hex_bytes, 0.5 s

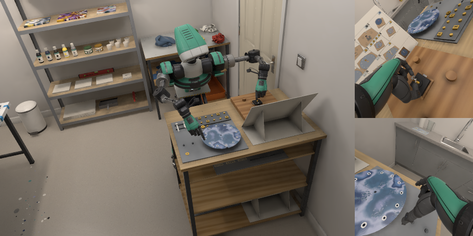R 6 1131 1368, 31 94 11, 31 1 -95, 72, tips 15 -12 123, 15 106 124, 6 44 74, -10 40 66, -22 39 60. L 437 1163 1738, -6 100 2, 31 0 95, 14, tips 17 -27 107, 17 -66 109, 6 -45 63, -10 -43 56, -22 -42 51. Base. Camera 1246, -7 59 81, 99 12 0

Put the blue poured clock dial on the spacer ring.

75A8049ED800800800404800800800800800800800800800800800800800800800B664C86E97FC7697FCC157F784A7FF7F37A97F3800812887803812857806822852800800800
